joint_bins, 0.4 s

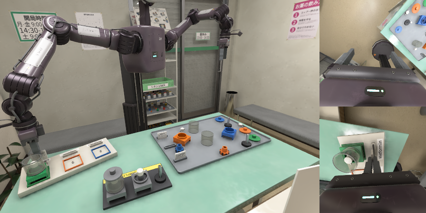R joints 64 122 -120 75 -40 25 -17, -3 -717 84, 0 0 -100, -93 37 0, 4. L joints 144 42 -137 99 -80 36 134, 483 284 377, 0 0 -100, 0 -100 0, 110. Torso joints 845. Base. Camera 698 -882 452, -51 79 -35, 85 53 -5

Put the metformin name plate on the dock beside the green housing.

133 122 116 116 134 135 127 1 128 128 128 128 128 128 128 255 128 128 128 128
